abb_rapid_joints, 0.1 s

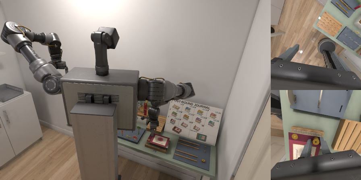R joints 68 42 -116 110 -55 -29 -121, 367 -289 871, 1 0 -100, 100 7 1, 28. L joints -24 133 24 117 -65 31 142, 425 436 1292, 0 0 -100, 0 -100 0, 110. Torso joints 917. Base. Camera -719 -216 1797, 89 6 -45, 8 -100 3
T_ROB_R: MoveAbsJ [68.1,41.9,-116.2,110.0,-55.3,-28.8,-120.8], vmax, fine, tool0;
T_ROB_R: g_MoveTo 28.5;
T_ROB_L: MoveAbsJ [-23.7,132.8,24.0,116.8,-64.9,30.9,141.9], vmax, fine, tool0;
T_ROB_L: g_MoveTo 110.0;
Set_torso [917.4];
Set_base [0.0,0.0,0.0];

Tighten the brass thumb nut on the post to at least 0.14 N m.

T_ROB_R: MoveAbsJ [69.2,41.5,-117.6,109.9,-54.7,-27.9,-137.2], vmax, fine, tool0;
T_ROB_R: g_MoveTo 12.5;
Set_base [-0.1,-0.1,0.0];
